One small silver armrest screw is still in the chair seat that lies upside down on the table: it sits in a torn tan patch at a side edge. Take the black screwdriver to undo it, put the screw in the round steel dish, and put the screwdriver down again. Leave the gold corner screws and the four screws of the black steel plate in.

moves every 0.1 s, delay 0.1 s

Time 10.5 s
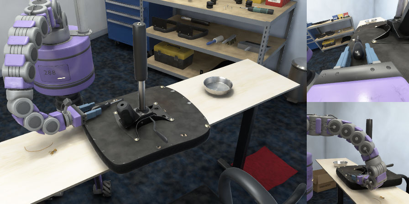C534 R438687511576509564564501423035e377626485

R499499500500500500464
hold
R499499501
hold
hold
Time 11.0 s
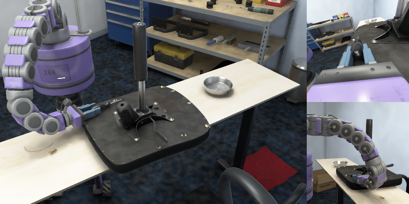C534 R438687511576509564564501423032e377626485

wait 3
R498487501499500502500
R496475501497502505500
R494467502496503509500
R493467504496504512500
R494467505495505514500
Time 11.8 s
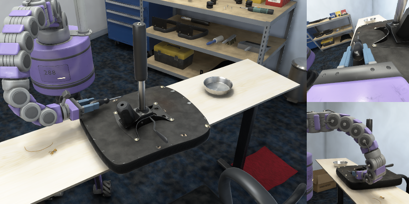C534 R436677512577520561561504421032e374606488

R495469507494506516500
R497470508493506517500
R499472509493506518500
R501474511493506519500
R504475512493507520500
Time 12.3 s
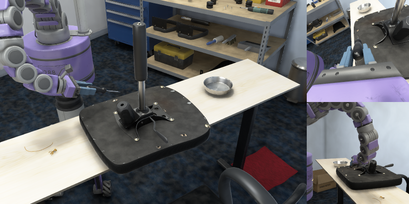C534 R435662516572550547549511413032e375571501

R507475512492508522500
R509477514492508522500
R511479514492507522500
R514481514492507522500
R516484513491508522500
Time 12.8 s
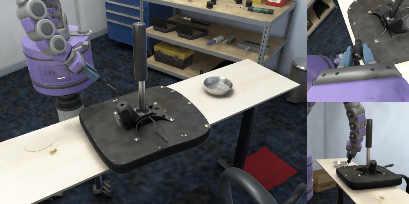C534 R440651522550582528531514406032e400542528

R517488515491508522500
R518491515492508522500
R519495513492508522500
R520501513492508522500e560515561
R519505511492507519500e546518544
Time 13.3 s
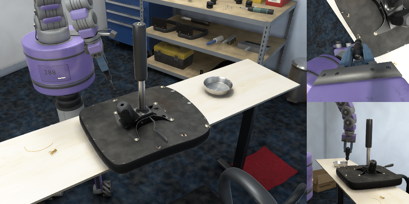C534 R449647529515599508512506401032e435539564

R514506508494506513500e531517527
R507504505497504507500e518513514
Re507506505
hold
R498498500500500500500
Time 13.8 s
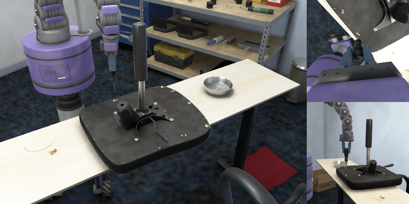C534 R455649532497600500504500400032e444544573

hold
hold
R498500501
R498503501
R497505500
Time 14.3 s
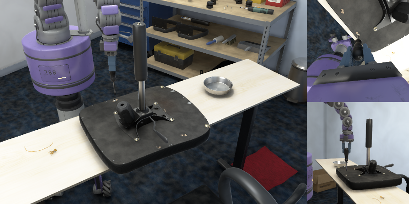C534 R455650532497600500504500400032e444545572

R497506499500501500500
R497506500
R497506500
R497504501
R498503501
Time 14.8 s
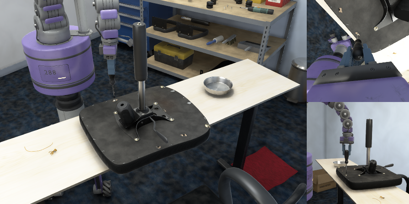C534 R454654531497600500503501400032e444547570

R499502501
hold
R499499501
hold
hold
R499499501501500500500
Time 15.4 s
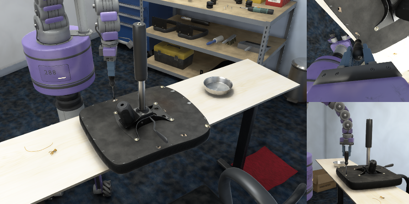C534 R453655531497600500503501400032e445547570

R499500501
R499501501
R499502501
R499503501
R499503501
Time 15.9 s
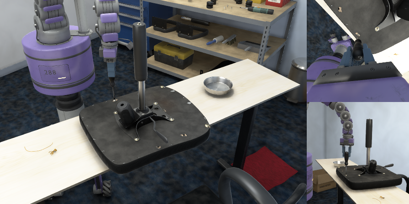C534 R454656531497600501503501400032e445548568

R499503501
hold
hold
R499499500
R499496501
hold
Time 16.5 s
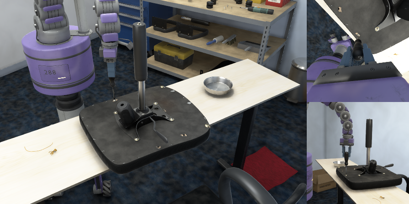C534 R454656531497600501503502400032e445548569

hold
R499499501
hold
hold
hold
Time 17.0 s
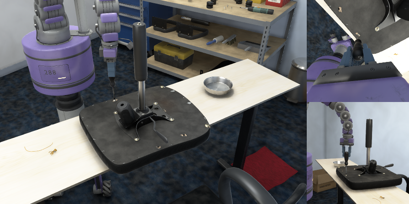C534 R454656531497600501503501400032e445548569

R498499500
R498501500500499500500
R498503501
R498504501
R498504501500500500500
hold
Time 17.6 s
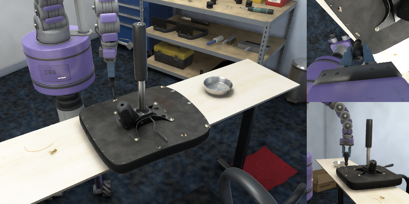C534 R453656531497600501504501400032e445548568

R499504500
hold
hold
R498500501
R498496501
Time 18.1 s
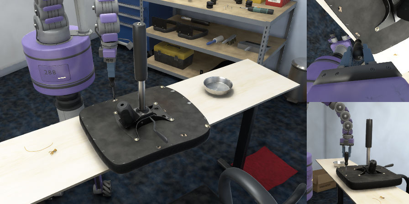C534 R453656531497600501504501400032e445548568

hold
hold
R499499501
hold
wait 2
R499500501
